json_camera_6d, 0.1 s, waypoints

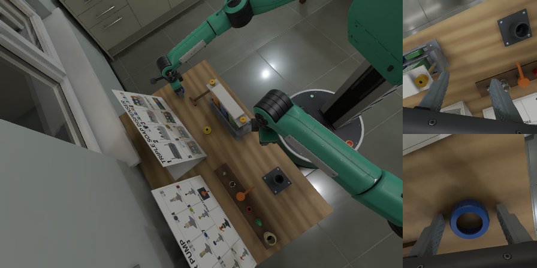R -122 -238 1107, 17 31 94, -44 -83 35, 72. L 211 0 697, 17 31 94, 0 95 -31, 56. Camera 958, -17 -31 -94
{"right": {"position": [-0.122, -0.238, 1.107], "rotation": [-0.883, 0.470, 0.007, -0.438, -0.828, 0.351], "gripper": 0.072}, "left": {"position": [0.211, 0.000, 0.697], "rotation": [0.985, -0.055, -0.164, 0.001, 0.950, -0.312], "gripper": 0.056}}

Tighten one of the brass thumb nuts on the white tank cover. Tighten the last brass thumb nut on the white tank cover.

{"right": {"position": [-0.122, -0.254, 1.074], "rotation": [-0.885, 0.465, -0.007, -0.438, -0.829, 0.348], "gripper": 0.072}, "left": {"position": [0.211, 0.000, 0.697], "rotation": [0.985, -0.053, -0.165, -0.002, 0.949, -0.315], "gripper": 0.056}}
